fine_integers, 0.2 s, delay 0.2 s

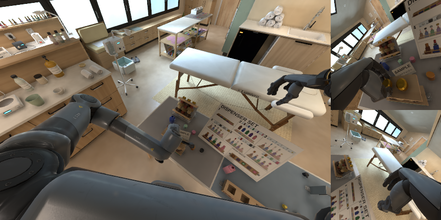R 522 -389 1316, 0 1 -100, 100 9 0, 40, tips 16 19 124, 26 75 124, 6 75 125, -13 40 67. L 406 3 1028, 0 0 -100, -100 -3 0, 22, tips 17 -28 123, 25 -66 124, 6 -67 124, -13 -40 64. Base. Camera 124 12 1649, 60 10 -79, 17 -99 0
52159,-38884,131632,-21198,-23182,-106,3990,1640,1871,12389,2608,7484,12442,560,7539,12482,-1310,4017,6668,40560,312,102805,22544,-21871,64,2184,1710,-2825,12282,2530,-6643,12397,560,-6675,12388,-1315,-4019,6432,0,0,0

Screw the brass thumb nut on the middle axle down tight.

52161,-38841,131647,-21199,-23183,-102,4023,1634,1875,12392,2658,7555,12445,560,7487,12398,-1312,4017,6678,40594,308,102761,14134,-28030,15,618,1790,-3817,12038,2531,-6056,12308,560,-6161,12238,-1318,-4020,6008,0,-4,0
